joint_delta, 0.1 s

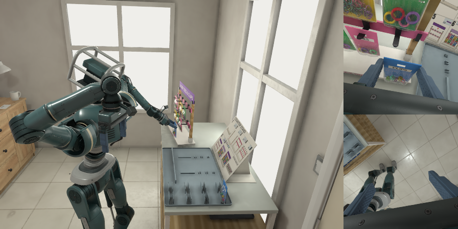R joints 166 57 -128 97 -50 115 -145, 333 -338 509, 1 0 -100, 0 -100 0, 110. L joints 63 127 -107 128 -12 -27 -69, 266 586 158, 70 43 -58, 52 -85 0, 69. Torso joints 489. Base. Camera 753 -998 933, -28 88 -38, 95 32 3

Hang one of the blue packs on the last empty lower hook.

L494485516453508532507496 B500500500
